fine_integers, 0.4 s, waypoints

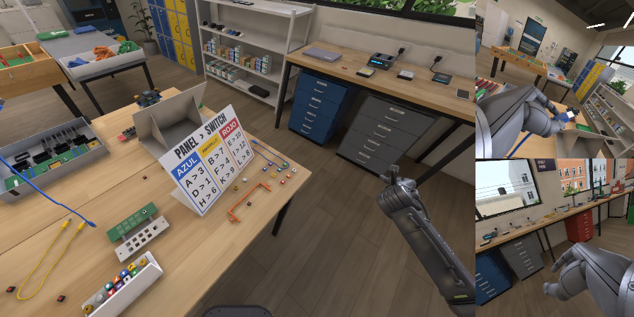R 509 -511 225, 82 -6 -57, -7 -100 0, 12, tips 13 22 104, 13 57 105, 5 36 62, -8 34 56, -18 33 50. L 463 515 520, 80 -47 -38, -50 -86 1, 3, tips 13 -29 105, 13 -50 106, 5 -37 53, -9 -35 47, -18 -35 43. Base. Head 0 48. Camera 132 1 743, 67 0 -75, 0 -100 0
50855,-51108,22475,27559,-947,14332,1181,1256,2210,10406,1282,5658,10519,506,3645,6220,-808,3410,5579,-1805,3287,5016,46256,51536,52023,23060,-6161,15502,264,1299,-2852,10458,1305,-5004,10561,539,-3748,5304,-876,-3497,4719,-1827,-3500,4280,0,0,0,-6,8394

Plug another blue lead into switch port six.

50802,-51108,22514,27608,-999,14340,1262,1260,2201,10408,1283,5675,10525,481,3660,6160,-808,3411,5584,-1788,3289,5027,46084,51553,52082,23059,-6164,15509,0,1448,-4055,10060,1486,-3795,10125,536,-3747,5291,-799,-3426,4778,-1765,-3405,4368,-964,-1501,1516,-10,8394
